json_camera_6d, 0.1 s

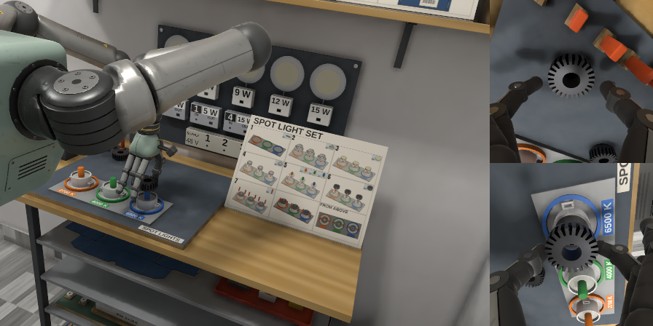R -271 49 1065, -12 90 42, -45 33 -83, 49, tips 0 -34 144, 23 79 145, 0 33 146, -23 84 143. L -440 -54 1353, -12 90 41, 98 4 20, 65, tips 0 42 145, 23 -102 129, 0 -40 147, -23 -101 131. Base. Camera 626, 13 -90 -41
{"right": {"position": [-0.271, 0.049, 1.065], "rotation": [0.888, 0.284, -0.363, -0.446, 0.329, -0.833], "gripper": 0.049, "thumb": [0.000, -0.034, 0.144], "index": [0.023, 0.079, 0.145], "middle": [0.000, 0.033, 0.146], "ring": [-0.023, 0.084, 0.143]}, "left": {"position": [-0.440, -0.054, 1.353], "rotation": [-0.167, -0.429, 0.888, 0.979, 0.038, 0.202], "gripper": 0.065, "thumb": [0.000, 0.042, 0.145], "index": [0.023, -0.102, 0.129], "middle": [0.000, -0.040, 0.147], "ring": [-0.023, -0.101, 0.131]}, "base": [0.000, 0.000, 0.000]}

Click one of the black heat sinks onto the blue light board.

{"right": {"position": [-0.272, 0.059, 1.070], "rotation": [0.884, 0.287, -0.370, -0.453, 0.325, -0.830], "gripper": 0.034, "thumb": [0.000, 0.008, 0.127], "index": [0.023, 0.079, 0.145], "middle": [0.000, -0.025, 0.113], "ring": [-0.023, 0.089, 0.140]}, "left": {"position": [-0.441, -0.043, 1.357], "rotation": [-0.167, -0.430, 0.887, 0.978, 0.038, 0.203], "gripper": 0.065, "thumb": [0.000, 0.043, 0.145], "index": [0.023, -0.102, 0.130], "middle": [0.000, -0.041, 0.147], "ring": [-0.023, -0.103, 0.129]}, "base": [0.000, 0.000, 0.000]}
